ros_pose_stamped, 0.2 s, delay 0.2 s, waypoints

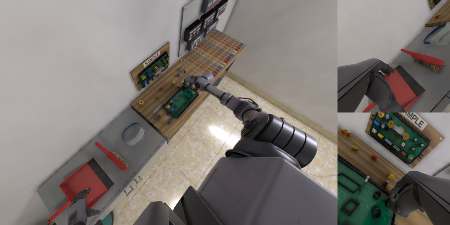R 449 -555 859, 9 1 -100, 100 0 9, 5, tips 15 35 124, 21 56 125, 5 54 125, -12 43 56, -28 39 51. L 345 373 975, 6 7 -100, -98 17 -5, 96, tips 15 12 123, 26 -105 124, 5 -106 125, -16 -106 122, -40 -102 103. Base. Camera 197 -42 1666, 24 -27 -93, -75 -66 0
right_pose: {position: {x: 0.4485, y: -0.5546, z: 0.8594}, orientation: {x: 0.708, y: 0.705, z: 0.037, w: 0.027}}
right_gripper: {position: 0.0048}
right_thumb: {thumb_x: 0.0155, thumb_y: 0.0353, thumb_z: 0.1240}
right_index: {index_x: 0.0213, index_y: 0.0564, index_z: 0.1250}
right_middle: {middle_x: 0.0050, middle_y: 0.0539, middle_z: 0.1253}
right_ring: {ring_x: -0.0118, ring_y: 0.0428, ring_z: 0.0555}
right_little: {little_x: -0.0276, little_y: 0.0394, little_z: 0.0512}
left_pose: {position: {x: 0.3453, y: 0.3727, z: 0.9745}, orientation: {x: -0.645, y: 0.763, z: 0.008, w: 0.044}}
left_gripper: {position: 0.0960}
left_thumb: {thumb_x: 0.0150, thumb_y: 0.0120, thumb_z: 0.1231}
left_index: {index_x: 0.0259, index_y: -0.1054, index_z: 0.1244}
left_middle: {middle_x: 0.0050, middle_y: -0.1062, middle_z: 0.1253}
left_ring: {ring_x: -0.0161, ring_y: -0.1064, ring_z: 0.1217}
left_little: {little_x: -0.0397, little_y: -0.1020, little_z: 0.1032}
base: {forward: 0.0000, left: 0.0000, turn_left: 0.000}

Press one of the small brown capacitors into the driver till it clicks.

right_pose: {position: {x: 0.4502, y: -0.5544, z: 0.8482}, orientation: {x: 0.709, y: 0.705, z: 0.019, w: 0.009}}
right_gripper: {position: 0.0000}
right_thumb: {thumb_x: 0.0165, thumb_y: 0.0586, thumb_z: 0.1145}
right_index: {index_x: 0.0202, index_y: 0.0436, index_z: 0.1199}
right_middle: {middle_x: 0.0050, middle_y: 0.0419, middle_z: 0.1191}
right_ring: {ring_x: -0.0116, ring_y: 0.0422, ring_z: 0.0560}
right_little: {little_x: -0.0276, little_y: 0.0404, little_z: 0.0512}
left_pose: {position: {x: 0.3447, y: 0.3727, z: 0.9739}, orientation: {x: -0.647, y: 0.761, z: 0.010, w: 0.046}}
base: {forward: -0.0001, left: 0.0000, turn_left: 0.000}
